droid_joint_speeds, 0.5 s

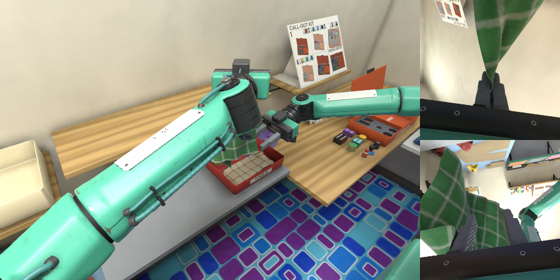R joints 144 50 -146 104 -157 -54 80, 554 -161 1166, 0 97 -24, -100 0 -1, 42. L joints 131 27 -90 103 61 -36 -109, 572 -94 1401, 69 -72 -7, 72 69 -4, 2. Torso joints 542. Base. Camera 183 281 1605, 64 -46 -61, -58 -81 -1

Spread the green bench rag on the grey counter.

[0.12, 0.06, -0.03, 0.14, 0.03, 0.18, 0.05, 0.62, 0.04, -0.06, 0.00, 0.01, -0.12, -0.22, 0.18, 1.00, 0.000, 0.000, 0.000, 0.000]
